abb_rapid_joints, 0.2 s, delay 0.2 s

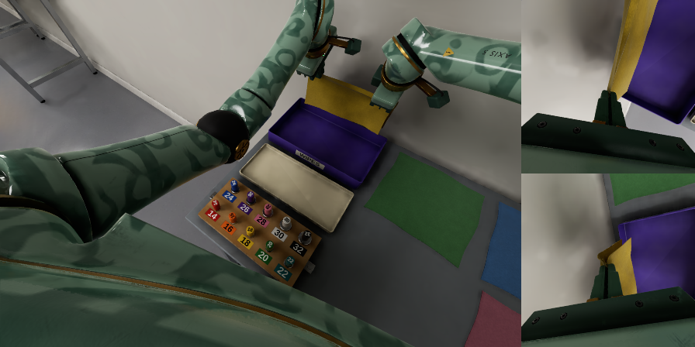R joints 99 12 -108 71 -138 80 -30, 656 -90 200, 53 -14 -84, -81 20 -55, 3. L joints 61 -10 -8 58 152 97 60, 703 96 196, 52 -13 -84, -82 20 -54, 2. Torso joints 357. Base. Camera 122 27 578, 48 20 -86, 39 -92 0
T_ROB_R: MoveAbsJ [99.1,12.0,-107.8,70.6,-138.1,79.5,-30.4], vmax, fine, tool0;
T_ROB_R: g_MoveTo 2.7;
T_ROB_L: MoveAbsJ [60.9,-9.6,-8.3,58.0,152.3,97.1,59.9], vmax, fine, tool0;
T_ROB_L: g_MoveTo 2.1;
Set_torso [357.3];
Set_base [0.0,0.0,0.0];

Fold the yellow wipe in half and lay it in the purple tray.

T_ROB_R: MoveAbsJ [98.3,11.8,-107.9,69.8,-138.4,78.9,-30.2], vmax, fine, tool0;
T_ROB_R: g_MoveTo 0.0;
T_ROB_L: MoveAbsJ [60.7,-9.9,-7.7,56.9,152.4,95.5,60.3], vmax, fine, tool0;
T_ROB_L: g_MoveTo 0.0;
Set_base [0.2,0.1,0.0];
